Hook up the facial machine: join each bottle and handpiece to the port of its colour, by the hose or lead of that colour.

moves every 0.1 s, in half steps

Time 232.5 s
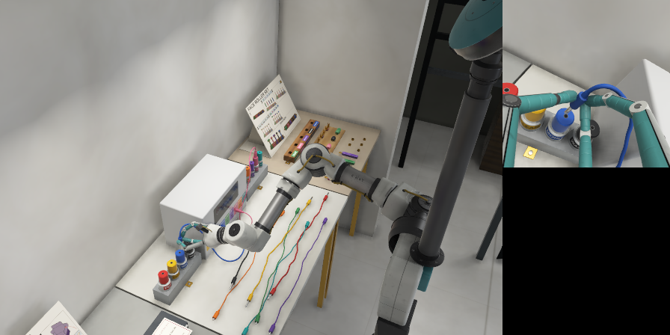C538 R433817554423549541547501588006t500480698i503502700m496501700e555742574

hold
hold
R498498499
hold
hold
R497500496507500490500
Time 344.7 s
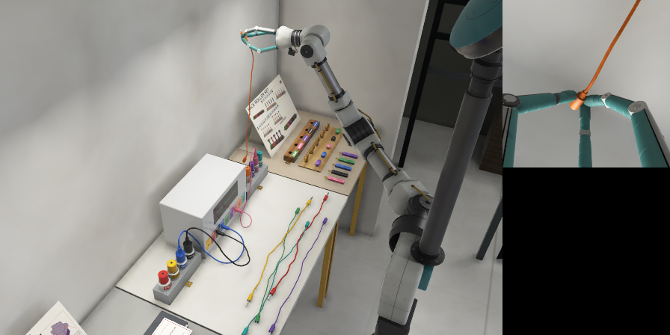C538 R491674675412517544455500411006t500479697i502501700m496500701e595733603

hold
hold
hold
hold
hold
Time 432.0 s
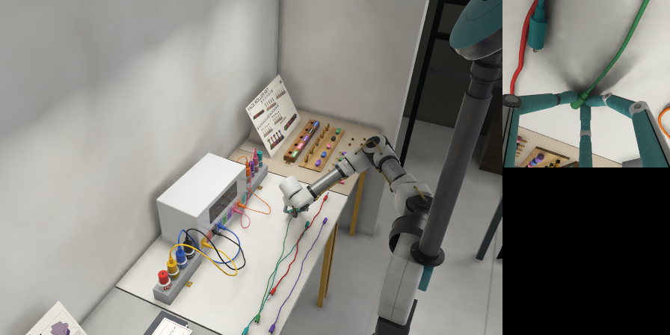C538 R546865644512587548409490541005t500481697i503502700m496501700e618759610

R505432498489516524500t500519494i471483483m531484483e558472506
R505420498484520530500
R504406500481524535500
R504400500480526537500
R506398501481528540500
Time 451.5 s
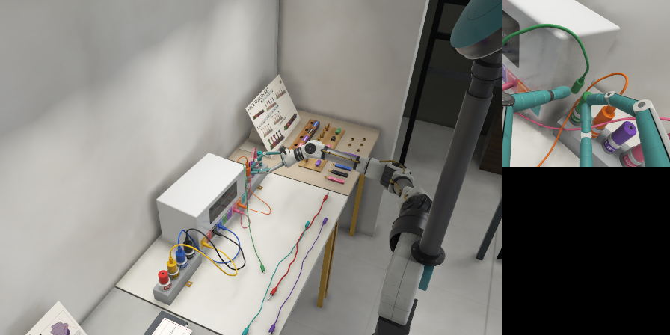C538 R500825668409542506512512599018t500469699i506503700m494503700e638787605

R487506495502498501500
R473514492503496504500
R456520492503494506500
R447516492
R453508495503496504500
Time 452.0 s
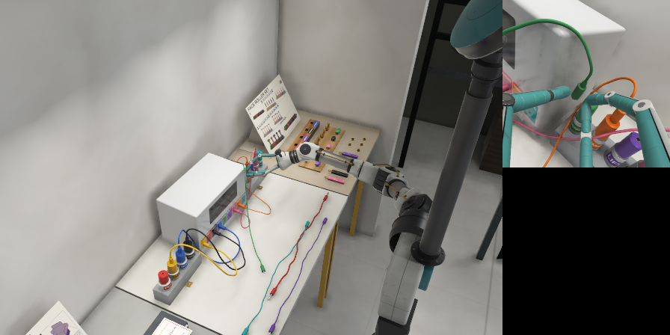C538 R494828667408539504509511599018t500469699i506503700m494503700e631790603

R462500495
R475496496
hold
hold
hold
hold
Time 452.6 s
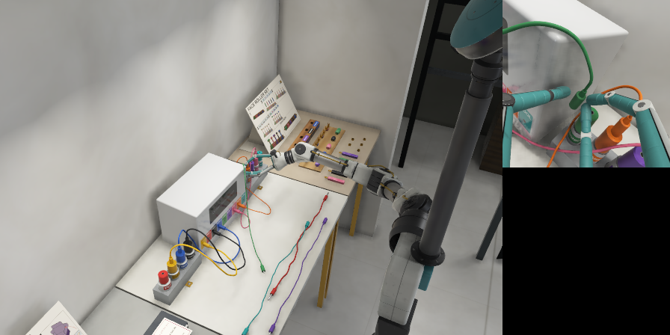C538 R489829667408539503508510599018t500469699i506503700m494503700e625792603

R500498496
R499502497
hold
hold
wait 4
Rt500511501
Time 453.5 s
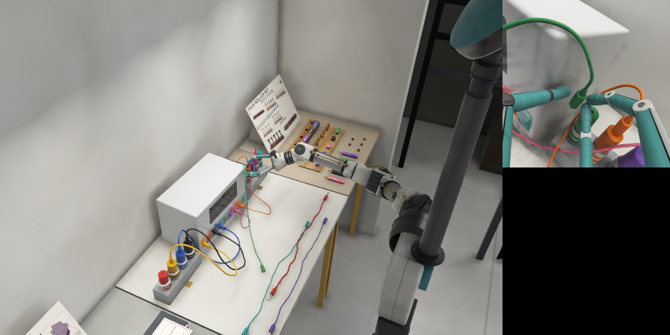C538 R489829667408539503508510599018t500469699i506503700m494503700e625792603

hold
Rt500512500
Rt500511499m501500500
Rt500514498i499499500
Rt500515497i499497499m502497499
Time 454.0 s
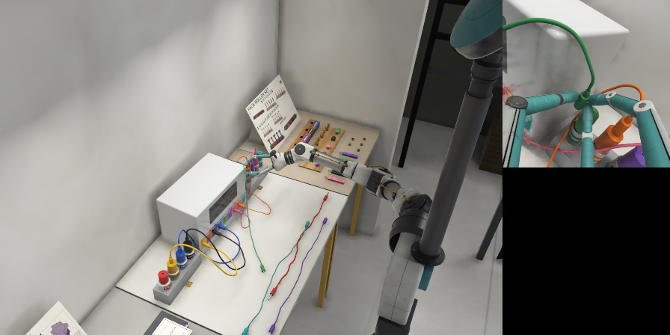C538 R489829667408539503508510599010t500483701i506506700m494506700e625792603

Rt500517495i498493498m501493498
Rt500518494i496490497m501489498
Rt500519493i495486496m501485497
Ri494483495m501483496
hold
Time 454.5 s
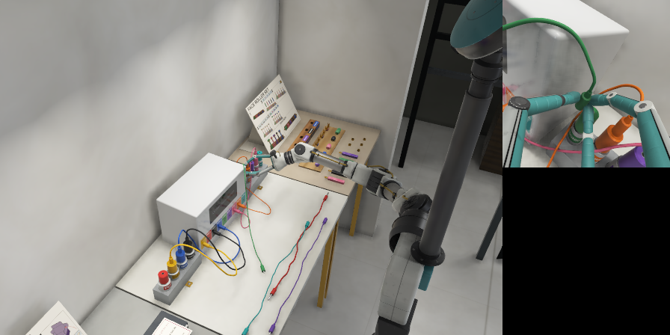C538 R489829667408539503508510599009t500484701i506506700m494506700e625792603

hold
hold
Rt500510498i500497499m502496500
Rt500515496i500495498m502495499
Rt500517495i499493498m503493498
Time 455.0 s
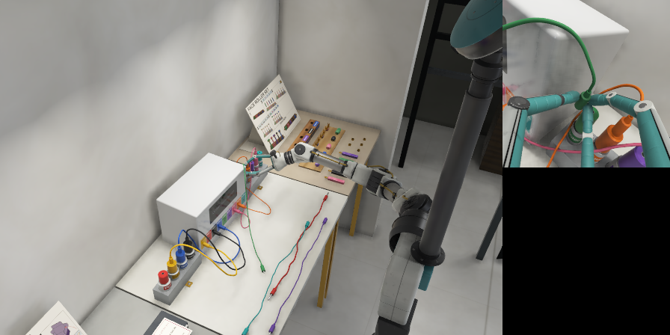C538 R489829667408539503508510599010t500484701i507507700m494507700e625792603

Rt500519494i498489497m503489497
Rt500520493i496486497m502485497
Ri494483496m502482496
hold
hold
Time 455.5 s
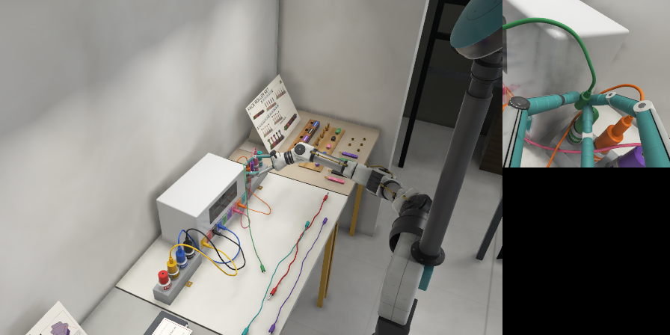C538 R489829667408539503508510599009t500484701i506505700m494506700e625792603

hold
R502488496501506498500t500510497i499496498m501496498
R501478494503510495500t500515496i499495498m502494498
R501466494505516491500t500520494i499492497m502492497
R500460496504518488500t500524492i497489497m503488497e525466513
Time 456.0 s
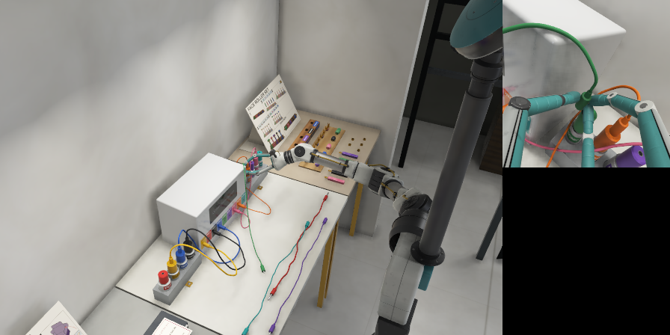C538 R489828667409541507512509599010t500485701i507507700m494507700e627790603

R499460502505520487500t500526490i496485496m503484496
R499464511505522487500t500527489i495481495m503480496
R499472515506520489500
R500476516505518491500
R501484512t500505499i499494500m501494499
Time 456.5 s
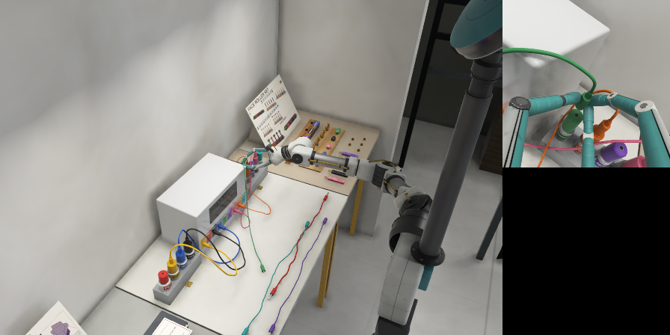C538 R489822671415548521526504597009t500486700i506507700m494507700e629786605

Rt500507498i498491499m501491498
Rt500511497i497487498m501487497
Rt500517494i496485496m501485496
Rt500522492i495484495m502483496
Rt500527490i495483494m503482495
